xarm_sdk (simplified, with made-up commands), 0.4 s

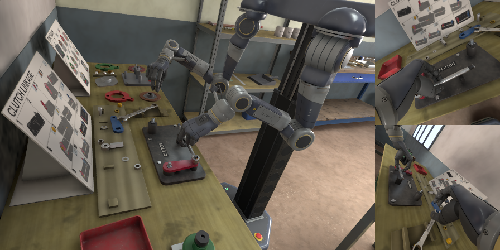R 473 -204 130, 27 39 -88, 52 71 47, 24, tips 15 27 125, 23 66 126, 6 66 125, -10 40 66, -21 39 59. L 435 100 58, 3 -22 -97, -100 -3 -3, 7, tips 15 -34 124, 23 -55 125, 6 -57 125, -10 -43 56, -22 -42 51. Base. Camera 743 694 527, -38 -77 -51, -92 36 15
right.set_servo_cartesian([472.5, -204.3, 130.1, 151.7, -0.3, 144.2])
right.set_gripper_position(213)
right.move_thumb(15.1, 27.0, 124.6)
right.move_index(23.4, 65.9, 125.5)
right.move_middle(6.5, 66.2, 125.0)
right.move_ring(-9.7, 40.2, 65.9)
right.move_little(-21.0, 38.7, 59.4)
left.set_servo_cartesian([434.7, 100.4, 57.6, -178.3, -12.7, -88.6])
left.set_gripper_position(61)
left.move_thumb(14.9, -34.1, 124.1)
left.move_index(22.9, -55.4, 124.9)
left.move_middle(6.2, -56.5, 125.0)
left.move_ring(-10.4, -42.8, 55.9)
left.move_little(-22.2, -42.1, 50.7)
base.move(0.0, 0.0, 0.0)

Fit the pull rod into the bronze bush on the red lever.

right.set_servo_cartesian([472.6, -204.4, 130.1, 151.7, -0.3, 144.2])
right.set_gripper_position(215)
right.move_thumb(15.3, 26.8, 124.7)
right.move_index(23.8, 66.5, 125.5)
right.move_middle(6.5, 67.0, 125.0)
right.move_ring(-9.8, 40.7, 65.4)
right.move_little(-20.7, 38.8, 59.4)
left.set_servo_cartesian([433.8, 102.7, 52.2, -178.1, -9.0, -88.2])
left.set_gripper_position(0)
left.move_thumb(16.9, -46.1, 121.1)
left.move_index(21.9, -48.4, 122.9)
left.move_middle(5.8, -53.2, 123.4)
left.move_ring(-10.7, -42.3, 55.7)
left.move_little(-21.8, -42.1, 50.6)
base.move(-0.1, 0.1, 0.0)
